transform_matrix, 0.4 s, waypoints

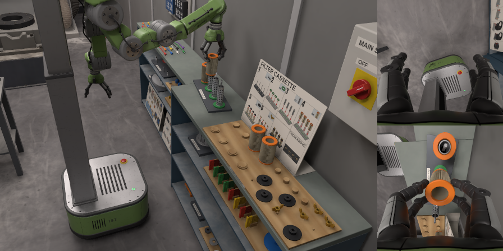R 613 -55 957, -1 1 -100, 100 -1 -1, 41, tips 19 -29 146, 18 28 146, -18 28 146, -18 -28 146. L 73 433 575, 0 0 -100, 93 -36 0, 126, tips 18 74 147, 18 -74 147, -18 -74 147, -18 74 147. Base. Camera -90 -1474 1622, 31 76 -57, 93 -36 3
right matrix: 0.006 1.000 -0.007 0.613 1.000 -0.005 0.011 -0.055 0.011 -0.007 -1.000 0.957; gripper: 0.041; thumb: 0.019 -0.029 0.146; index: 0.018 0.028 0.146; middle: -0.018 0.028 0.146; ring: -0.018 -0.028 0.146
left matrix: 0.363 0.932 0.003 0.073 0.932 -0.363 -0.003 0.433 -0.002 0.004 -1.000 0.575; gripper: 0.126; thumb: 0.018 0.074 0.147; index: 0.018 -0.074 0.147; middle: -0.018 -0.074 0.147; ring: -0.018 0.074 0.147
base: 0.000 0.000 0.000

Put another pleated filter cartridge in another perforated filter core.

right matrix: 0.006 1.000 -0.006 0.614 1.000 -0.006 0.012 -0.055 0.011 -0.006 -1.000 0.887; gripper: 0.026; thumb: 0.018 -0.019 0.143; index: 0.018 0.013 0.142; middle: -0.018 0.013 0.142; ring: -0.018 -0.013 0.142
left matrix: 0.363 0.932 0.003 0.073 0.932 -0.363 -0.002 0.433 -0.001 0.003 -1.000 0.575
